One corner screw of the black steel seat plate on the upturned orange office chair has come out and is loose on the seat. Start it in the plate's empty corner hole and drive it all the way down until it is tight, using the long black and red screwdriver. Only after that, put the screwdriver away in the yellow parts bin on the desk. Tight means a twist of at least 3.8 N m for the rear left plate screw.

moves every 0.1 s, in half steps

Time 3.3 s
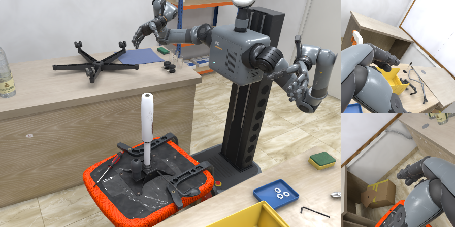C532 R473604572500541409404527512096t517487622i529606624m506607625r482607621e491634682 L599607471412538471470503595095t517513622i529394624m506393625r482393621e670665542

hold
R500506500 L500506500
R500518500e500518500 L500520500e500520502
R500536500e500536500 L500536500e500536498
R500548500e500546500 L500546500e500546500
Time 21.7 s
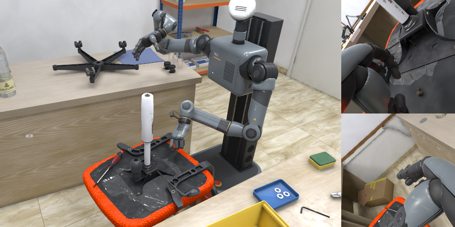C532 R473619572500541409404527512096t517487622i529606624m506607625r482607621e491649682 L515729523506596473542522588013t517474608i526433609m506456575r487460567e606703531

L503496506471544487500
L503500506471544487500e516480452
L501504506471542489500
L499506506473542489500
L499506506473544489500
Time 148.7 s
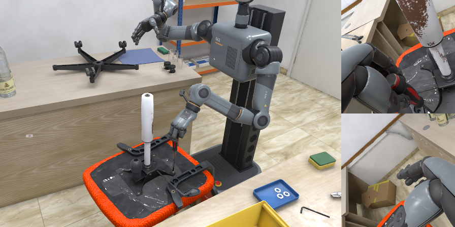C532 R473600572500541409404527512096t517487622i529606623m506607625r482607621e491629682 L511685492488599503557504582017t517472623i525436625m506440625r486457556e608682528

hold
hold
L500496500
hold
L502496502
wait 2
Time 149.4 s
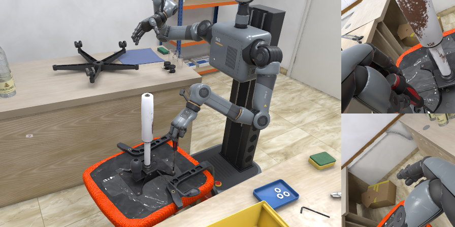C532 R473600572500541409404527512096t517487622i529606623m506607625r482607621e491629682 L512685492488599503557504582017t517472623i525436625m506440625r486457556e608682528

L500502500
hold
hold
L502500500
hold
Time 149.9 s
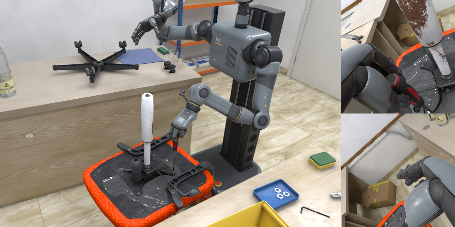C532 R472600572500541409404527512096t517487622i529606623m506607625r482607621e491629682 L512685492488599503557504582017t517472623i525436625m506440625r486457556e609682528

hold
hold
hold
L498498500
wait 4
L502500500
hold
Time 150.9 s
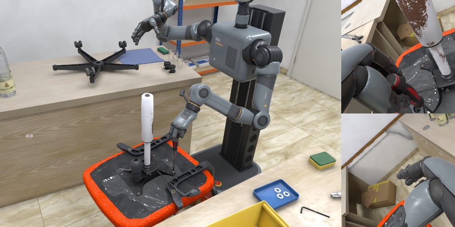C532 R473600572500541409404527512096t517487622i529606623m506607625r482607621e491629682 L512685492488599503557504582017t517472623i525436625m506440625r486457556e608682528

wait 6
R500502500 L500502500
hold
hold
hold
L500502500
L500504500t504470489i498523490m500510495
hold
hold
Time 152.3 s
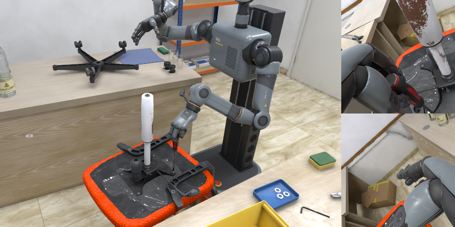C532 R473600572500541409404527512096t517487622i529606623m506607625r482607621e491629682 L512685492487599503557505582017t517472623i525437625m506440625r486457556e609682528

hold
L500504500500506498500
L498504498500512498500
L498504498500516500500
L500504498500518500500
